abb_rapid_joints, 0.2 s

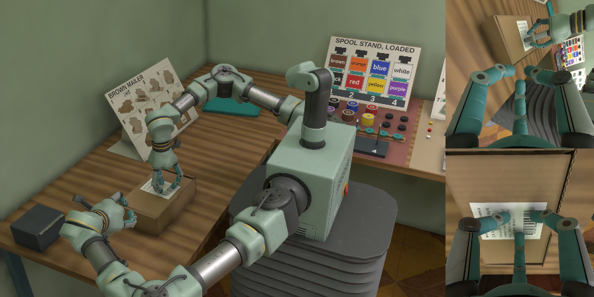R joints 105 10 -107 88 -102 92 80, 499 7 890, 1 0 -100, -84 54 -1, 35, tips 0 -25 146, 23 13 146, -23 13 146. L joints 75 75 -70 102 -61 72 -79, 466 263 988, 17 -85 -49, 16 -47 87, 18, tips 0 17 146, 15 -8 147, -15 -8 146. Torso joints 269. Base. Camera -210 1035 1817, 36 -76 -54, -91 -42 -1
T_ROB_R: MoveAbsJ [105.3,9.7,-106.6,88.5,-102.1,91.5,80.1], vmax, fine, tool0;
T_ROB_R: g_MoveTo 35.4;
T_ROB_R: Set_thumb [0.0,-24.7,145.7];
T_ROB_R: Set_index [23.1,13.0,146.4];
T_ROB_R: Set_middle [-22.5,12.6,146.0];
T_ROB_L: MoveAbsJ [75.5,74.5,-69.6,102.3,-61.5,72.1,-78.7], vmax, fine, tool0;
T_ROB_L: g_MoveTo 17.8;
T_ROB_L: Set_thumb [0.0,16.6,146.3];
T_ROB_L: Set_index [14.7,-8.4,146.8];
T_ROB_L: Set_middle [-15.2,-7.9,146.3];
Set_torso [269.2];
Set_base [0.0,0.0,0.0];

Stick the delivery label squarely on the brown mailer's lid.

T_ROB_R: MoveAbsJ [104.2,9.6,-107.0,87.8,-102.0,91.2,79.4], vmax, fine, tool0;
T_ROB_R: g_MoveTo 53.1;
T_ROB_R: Set_thumb [0.0,-36.1,149.7];
T_ROB_R: Set_index [27.8,16.3,147.7];
T_ROB_R: Set_middle [-28.9,17.1,147.9];
T_ROB_L: MoveAbsJ [75.5,74.4,-69.7,102.1,-61.5,72.3,-78.7], vmax, fine, tool0;
T_ROB_L: g_MoveTo 18.1;
T_ROB_L: Set_thumb [0.0,16.2,146.4];
T_ROB_L: Set_index [14.8,-8.6,146.8];
T_ROB_L: Set_middle [-15.3,-8.2,146.8];
Set_base [0.1,0.0,0.0];
